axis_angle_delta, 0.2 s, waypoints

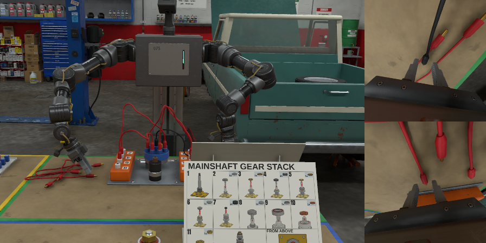R 545 -359 40, -4 50 -86, -100 -8 0, 34. L 444 300 45, 1 16 -99, -100 6 0, 34. Base. Camera 2130 -23 697, -96 5 -26, 4 100 2

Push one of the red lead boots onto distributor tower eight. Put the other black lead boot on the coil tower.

right position: 0.0 0.0 -2.1; rotation: 0.69 0.37 0.62 0.6
left position: 0.0 0.0 -2.1; rotation: -0.56 -0.63 0.54 0.1
base: 0.0 0.0 0.0
